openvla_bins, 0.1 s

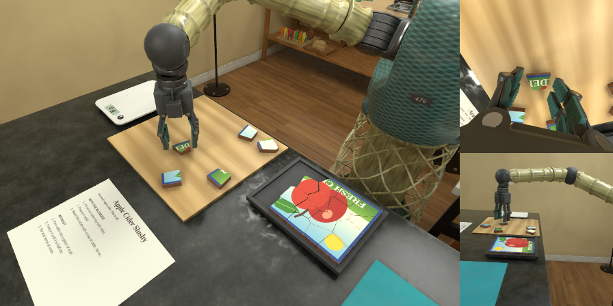R -125 -38 710, -1 74 67, 99 -7 10, 57. Camera 505, 0 -73 -68

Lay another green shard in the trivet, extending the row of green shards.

128 131 130 128 128 128 131
